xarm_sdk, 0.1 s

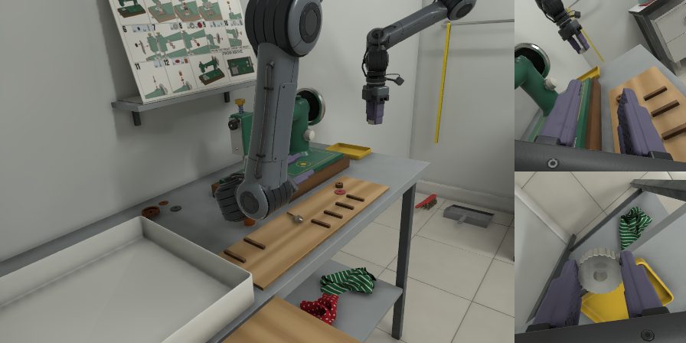R 279 -284 108, 0 0 -100, -87 49 0, 40. L 153 328 145, 1 -100 0, -72 -1 -69, 38. Base. Camera -327 950 449, 66 -66 -36, -72 -69 -7
right.set_servo_cartesian([278.8, -284.1, 107.7, 179.9, 0.0, -119.7])
right.set_gripper_position(362)
left.set_servo_cartesian([153.4, 327.7, 145.1, -90.2, -46.3, -179.3])
left.set_gripper_position(343)
base.move(0.0, 0.0, 0.0)

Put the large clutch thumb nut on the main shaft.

right.set_servo_cartesian([280.1, -282.6, 109.3, 179.5, 1.0, -118.4])
right.set_gripper_position(309)
left.set_servo_cartesian([153.4, 327.8, 145.2, -90.2, -46.3, -179.3])
base.move(-0.1, 0.1, 0.0)
